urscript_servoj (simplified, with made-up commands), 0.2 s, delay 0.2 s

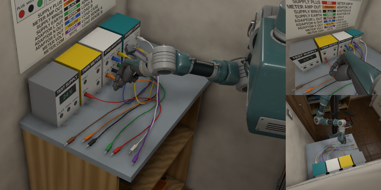R joints -1 33 -14 126 -5 -86 103, 488 -241 156, 49 25 -83, 40 -91 -4, 0, tips 15 40 124, 16 54 126, 6 43 72, -10 41 64, -21 39 58. Torso joints 860. Base. Camera 216 921 1104, 12 -76 -63, -98 -20 6
servoj([-0.0204, 0.5691, -0.2431, 2.2004, -0.0898, -1.4948, 1.7965])
rq_move(255)
set_thumb([0.015, 0.040, 0.124])
set_index([0.016, 0.054, 0.126])
set_middle([0.006, 0.043, 0.072])
set_ring([-0.010, 0.041, 0.064])
set_little([-0.021, 0.039, 0.058])
set_torso([0.860])
set_base([0.000, 0.000, 0.0000])

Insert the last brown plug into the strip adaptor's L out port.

servoj([0.0120, 0.5488, -0.2654, 2.1802, -0.0993, -1.5032, 1.7858])
set_thumb([0.016, 0.048, 0.122])
set_index([0.018, 0.046, 0.123])
set_middle([0.006, 0.044, 0.072])
set_little([-0.021, 0.039, 0.059])
set_base([0.000, 0.000, 0.0001])
